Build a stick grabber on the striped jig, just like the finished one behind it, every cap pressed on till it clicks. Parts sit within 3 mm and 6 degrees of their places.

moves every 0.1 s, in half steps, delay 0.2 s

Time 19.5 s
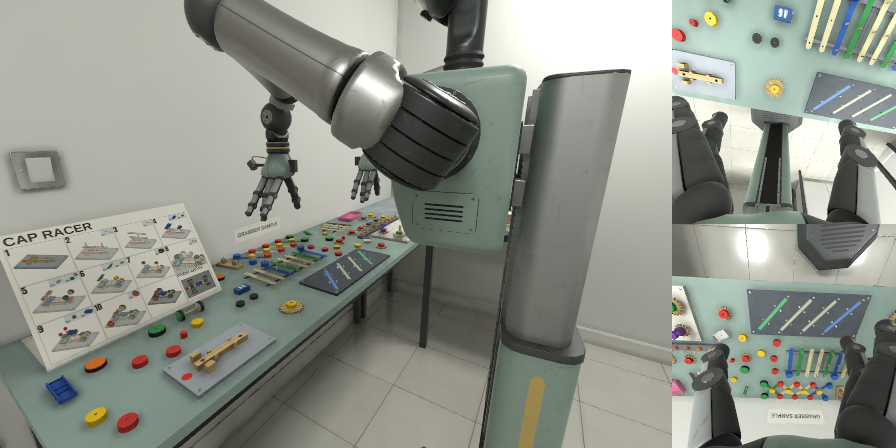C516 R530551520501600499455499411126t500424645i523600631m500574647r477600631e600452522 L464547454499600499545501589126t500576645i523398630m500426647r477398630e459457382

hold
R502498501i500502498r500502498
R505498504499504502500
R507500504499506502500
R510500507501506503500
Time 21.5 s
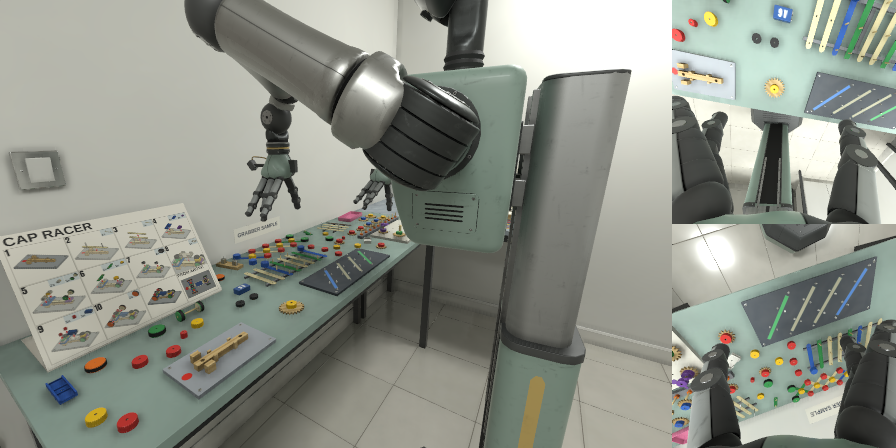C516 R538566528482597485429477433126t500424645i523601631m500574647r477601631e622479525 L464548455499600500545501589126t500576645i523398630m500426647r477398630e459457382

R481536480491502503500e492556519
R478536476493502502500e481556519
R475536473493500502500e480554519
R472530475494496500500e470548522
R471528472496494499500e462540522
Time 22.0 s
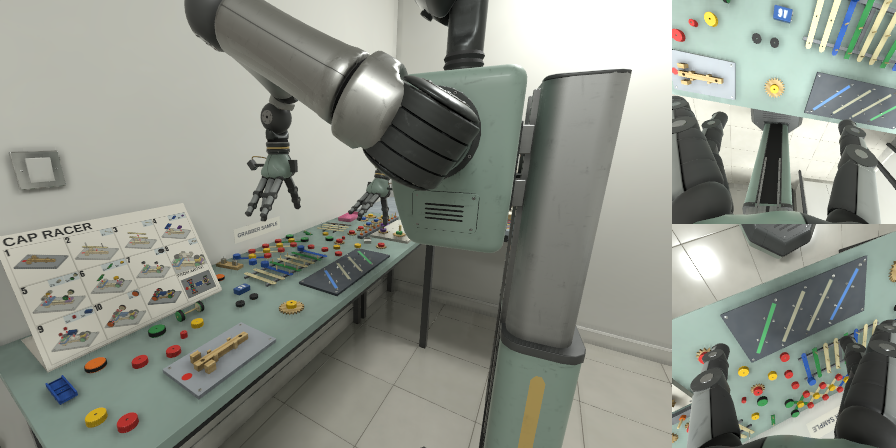C516 R532577522479595477429469436126t500424645i523601631m500574647r477601631e620494529 L464548455500600499545501589126t500576645i523398630m500426647r477398630e459457382

R470526474498492499500e460530521
R472526475499490497500
R471520478501490498500
R474516482503490497500e455514517 Le501502504
R477512487506490495500e455506517
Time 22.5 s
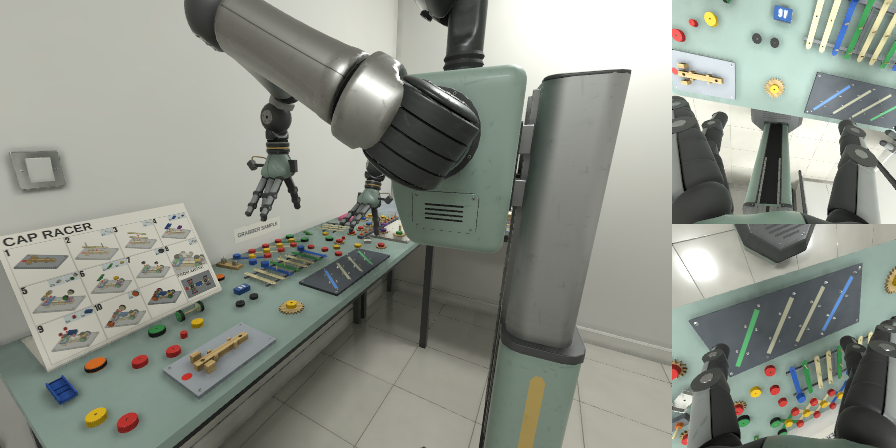C516 R524584517483595474434469432126t500424645i523601631m500574647r477601631e609503535 L464548455499600500545501589126t500576645i523398630m500426647r477398630e459457382

R476510490508490494500e449498518
R478510495510490495500e451494516
R484506499510490495500e457490512 Le503500505
R488502505511490493500e457486510
R491500508513492493500e462484509
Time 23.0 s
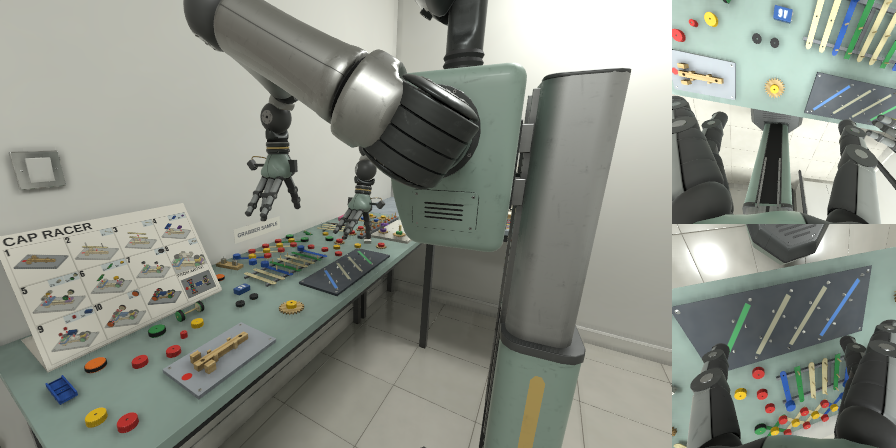C516 R518587516490598481440479423126t500424645i523601631m500574647r477601631e597502538 L464548455500600499545501589126t500576645i523398630m500426647r477398630e459457382

R493498510512494495500e465480506 Le503500505
R494496513512494495500e468476503
R495494515512494495500e472478504
R497494516512496495500e474480502
R498494514510496495500e475482501
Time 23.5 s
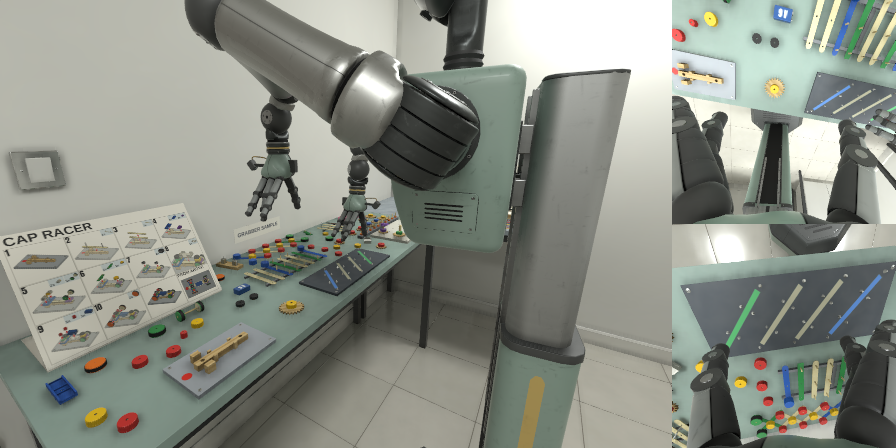C516 R517587520496599490444490418126t500424645i523601631m500574647r477601631e589497539 L464547455499600499545501589126t500576645i523398630m500426647r477398630e459456382

R500492513509496497500e480482498
R500490513509498497500e485484500
R501492511507500498500e485486500
R502496507505500497500
R501496503
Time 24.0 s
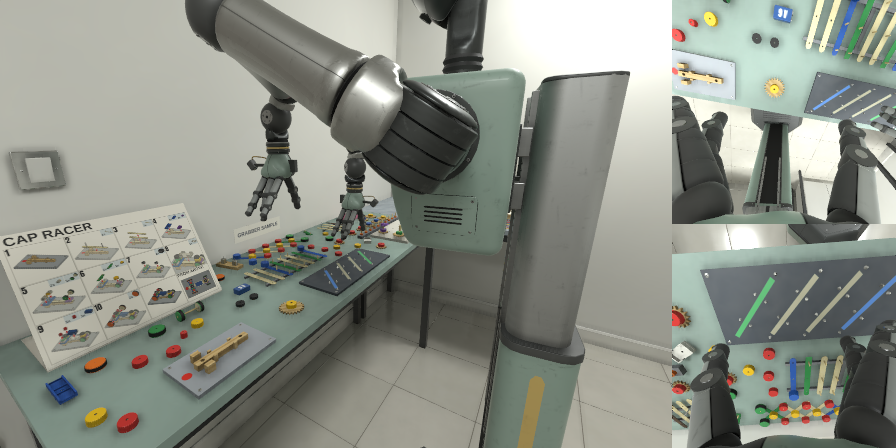C516 R516585525500600499445499416126t500424645i523601631m500574647r477601631e585492539 L464547455499600500545501589126t500576645i523398630m500426647r477398630e459457381

hold
hold
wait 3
R501496496
hold
hold
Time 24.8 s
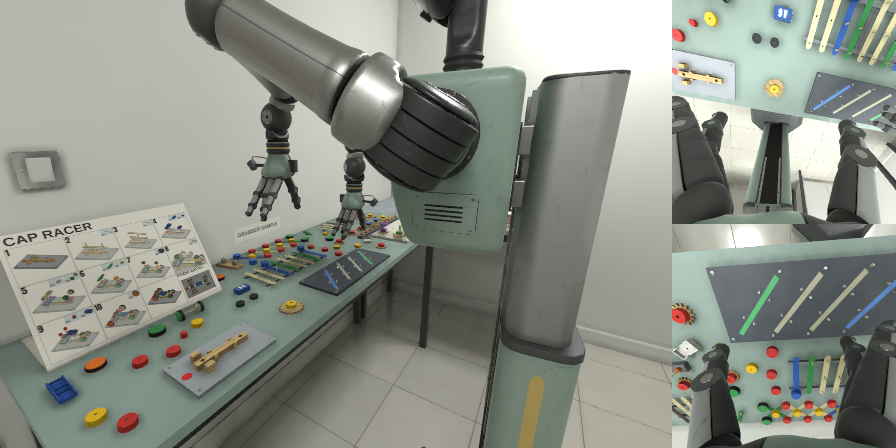C516 R516585525500600499446500416126t500424645i523601631m500574647r477601631e585492539 L464548455499600499545501589126t500576645i523398630m500426647r477398630e459457381

R501498496
hold
B500499499
B504493493
B510483482
B516470469
B521459458
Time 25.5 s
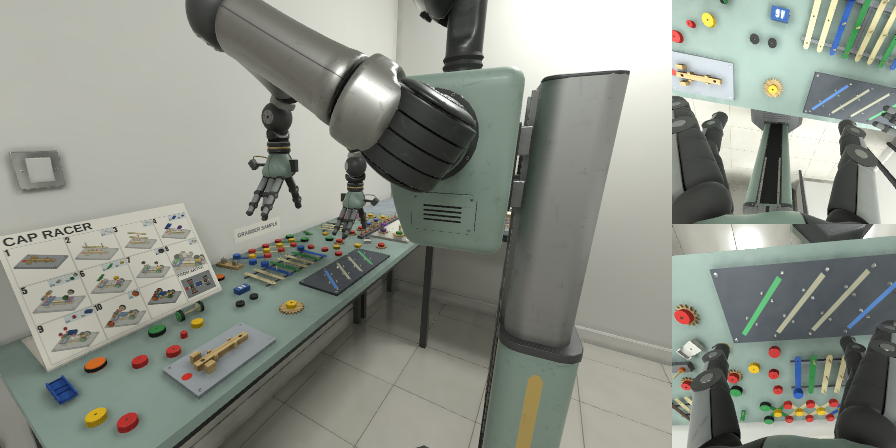C516 R519584528500600500444500417126t500424645i523601631m500574647r477601631e588492543 L465547459500600500548500588126t500576645i523398630m500426647r477398630e459457388

B525451452
B527447447
B527447446
B525450449
B521457456
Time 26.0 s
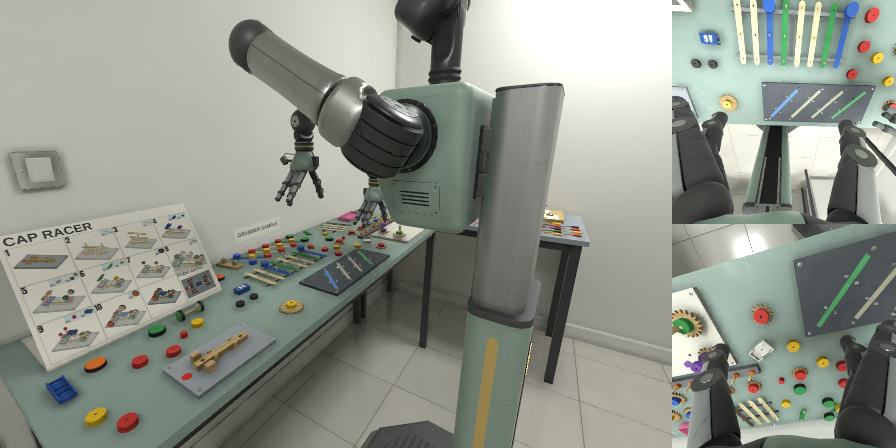C516 R547585567500600499429499429126t500424645i523601631m500574647r477601631e617492566 L481548509499600499563501578126t500576645i523398630m500426647r477398630e461457438

B517465464
B512477476
B506489488
hold
hold
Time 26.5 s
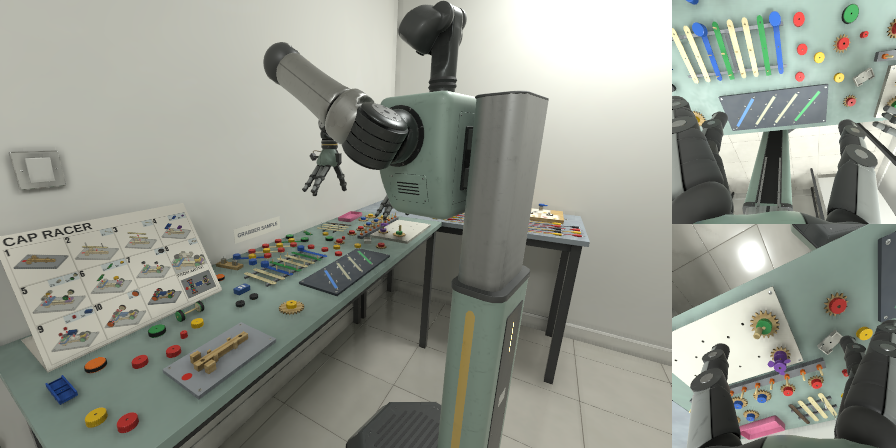C516 R568585586499600499422499438126t500424645i523601631m500574647r477601631e637492577 L496548537499600499572501570126t500576645i523398630m500426647r477398630e467456467

hold
hold
R505504506500500500500
hold
R499496496
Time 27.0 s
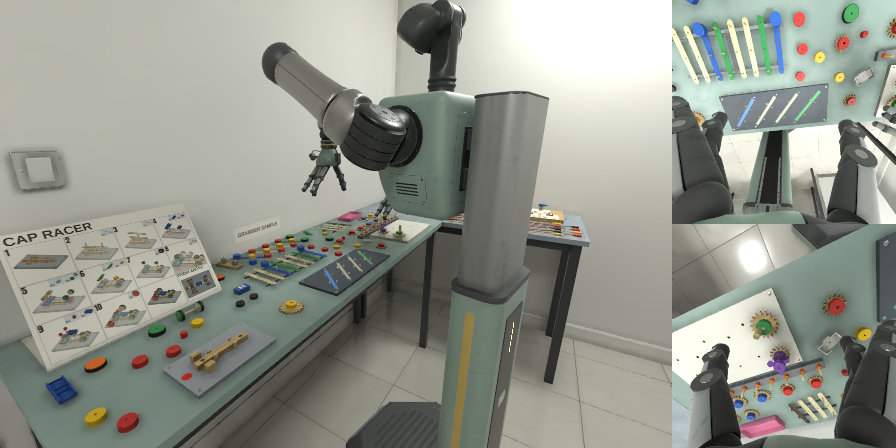C516 R567585585500600500422500438126t500424645i523601631m500574647r477601631e637492577 L495548535499600500572501570126t500576645i523398630m500426647r477398630e467457468

hold
hold
R508506496t500501500i500501499m500499500r500501499 L495510494t500499500m500501500
R522516496t500504500m500496500 L486524490500498500500t500496500m500505500
R546518493t500508500m500492500 L467550477500496500500t500492500m500508500
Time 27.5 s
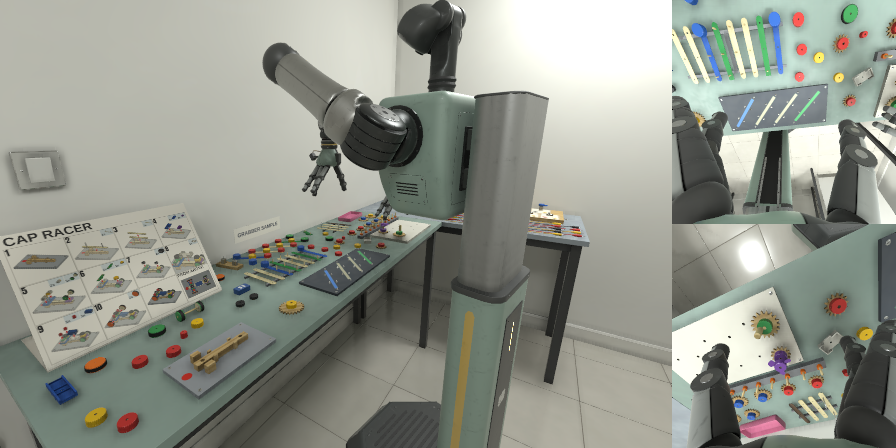C516 R568585585500600500422500438126t500425645i523601631m500573647r477601631e637492577 L494548535499600500572501570126t500575645i523398630m500426647r477398630e467457468

R566512491t500510500i500502498m500490500r500502498 L447570467500494500500t500490500m500510500
R575504488t500511500m500490500 L428582455500492500500t500489500m500510500
R575500488t500509500m500490500 L417584449500492500500t500491500m500510500
R562498490t500507499m500490499 L414586446500492500500t500493500m500510500
R546498493t500506499m500489499 L412586448499492502500t500494500m500511500
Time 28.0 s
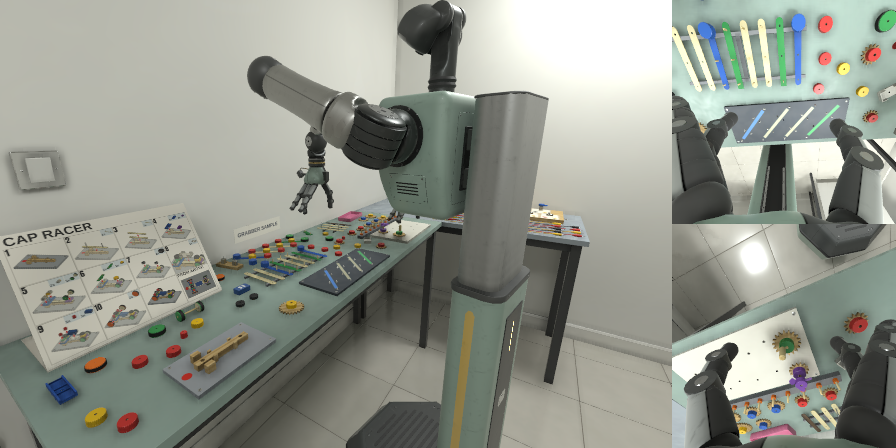C516 R585589583500600500422499438104t500438646i523600631m500559647r477600631e654499568 L479567526500600499567501574103t500562646i523398630m500441647r477398630e454467461

R526498496t500506500m500489500 L413584448499492502500t500494499m500511500
R514500496t500507500m500489500 L413584448500492500500t500493499m500511497e464542462
Rt500508500m500489500 L419576452502492501500t500493499m500511492
Rt500509500m500489500 L426570454501492503500t500492500m500511488
Rt500509499m500489500 L441566461499494502500t500491498m500510487
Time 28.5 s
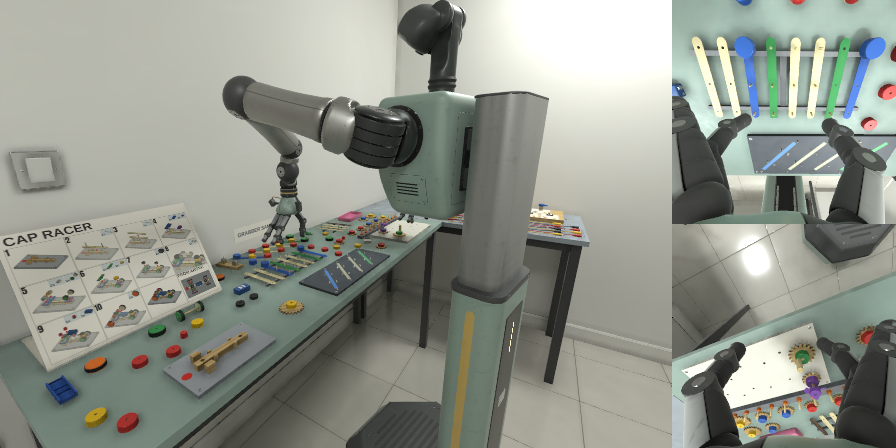C516 R592589582500600500422500438078t500447645i523600632m500543646r477600632e660503563 L455590513500600499562501579077t500553645i523398630m500459644r477398630e443480450

Rt500509499m500489500 L454560471499494502500t500491495m500510491e481556481
Rt500509500m500495500 L470552480t500491492m500510496e485554487
Rt500509500m500496500 L481542486500496500500t500491489m500510499
Rt500510500 L491524495t500490488m500506500
Rt500511500 L499512497t500490491m500505499
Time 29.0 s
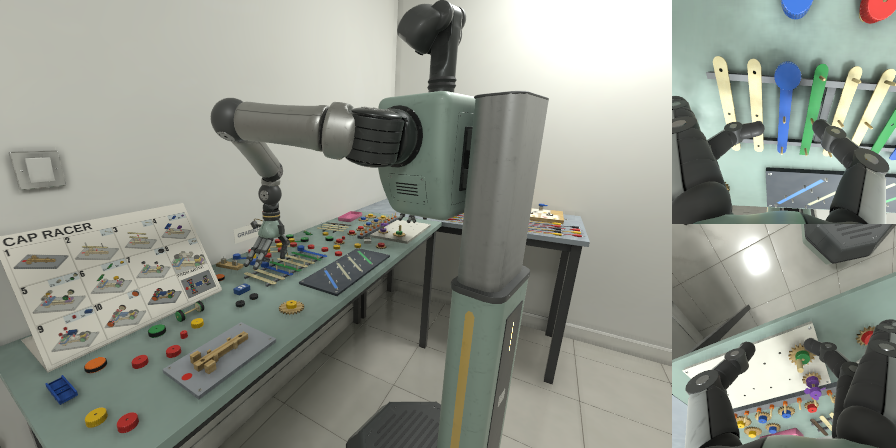C516 R592589582500600500422500438054t500459645i523600632m500531647r477600632e660503563 L444606507499600498558502582047t500539638i523398630m500475631r477398630e439492446

Rt500509499i500501499m500484496r500501499 Lt500492495
Rt500501500i500503498m500499500r500503498 Lt500493499m500502500
Rt500501500 Lt500494500
Rt500501501 Lt500493501
Lt500495499i500500499m500506497r500500499
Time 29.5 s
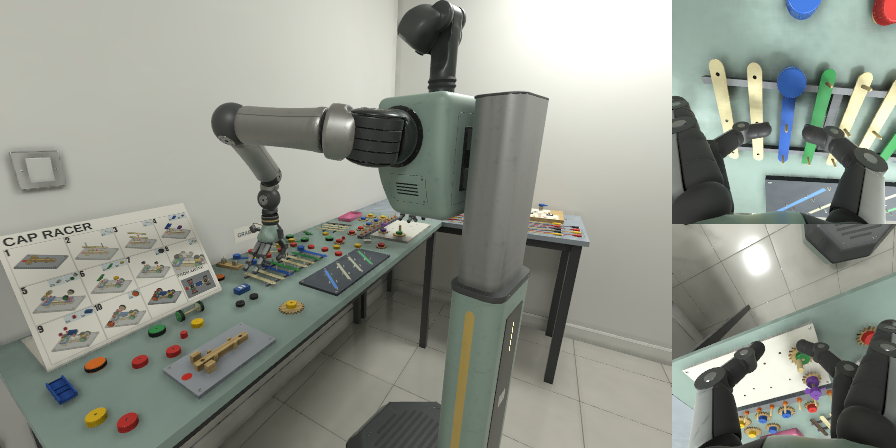C516 R592589582500600500422500438041t500468645i523601630m500527646r477601630e660503563 L444608506499600498557502582029t500526629i523398630m500479631r477398630e439493446

Lt500500501i500499499m500501500r500499499
Rt500501500 L501498496t500498500
Lt500496498i500499499m500506497r500499499
Lt500498500i500497497m500498501r500497497
Lm500498501
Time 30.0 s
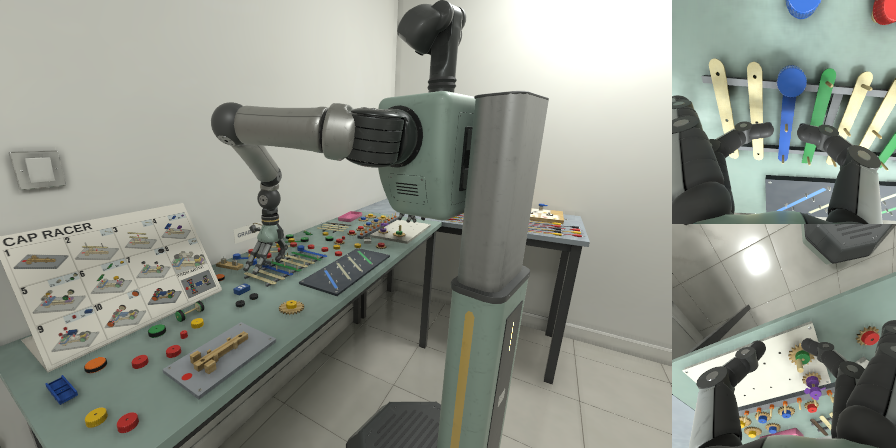C516 R592589582500600500422500438042t500469645i523602629m500528646r477602629e660503563 L444608506499600498557502582022t500522629i523400631m500482630r477400631e439493446

Lm500496502
Li500496496r500496496
L499502497
L498510499
L500520500
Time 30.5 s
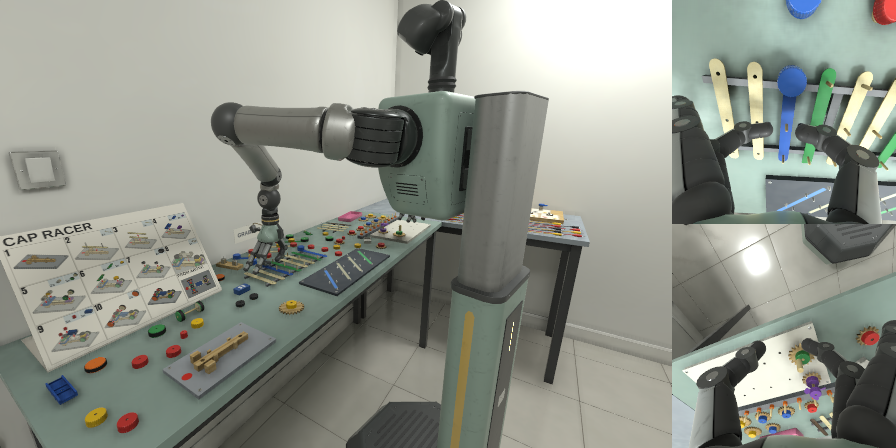C516 R592589582500600500422500438041t500469645i523602629m500528646r477602629e660503563 L444608506499600498557502582023t500521629i523400632m500481631r477400632e439493446

L500526500
L498524499
L499514497
L501506498
hold
